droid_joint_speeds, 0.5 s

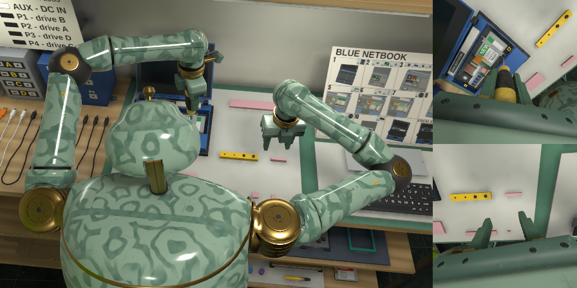R joints 105 65 -71 129 147 -129 102, 419 -268 971, 6 2 -100, 17 -98 -1, 52. L joints 137 5 -109 80 155 -99 33, 514 -16 1017, 1 0 -100, -90 -44 -1, 29. Torso joints 209. Base. Camera -246 -124 1842, 60 3 -80, 8 -100 3

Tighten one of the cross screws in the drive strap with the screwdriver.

[0.00, 0.00, 0.00, 0.00, 0.00, 0.00, 0.00, 0.53, -0.02, -0.02, 0.01, -0.07, 0.01, -0.04, 1.91, 1.00, 0.000, 0.000, 0.000, 0.000]
